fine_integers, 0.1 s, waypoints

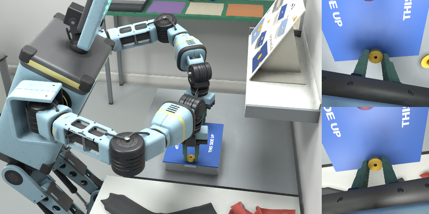R 523 -138 95, 0 0 -100, 100 3 0, 27. L 537 95 98, 0 -1 -100, -93 37 0, 28. Base. Camera 597 -1306 1041, -13 84 -53, 99 13 -2
52254,-13811,9476,21883,22504,12,2739,53660,9536,9753,17650,-25939,97,2762,0,0,0

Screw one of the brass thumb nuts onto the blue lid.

52270,-13826,9508,25015,18961,5,2275,53678,9523,9709,17655,-25943,138,2202,-5,10,3
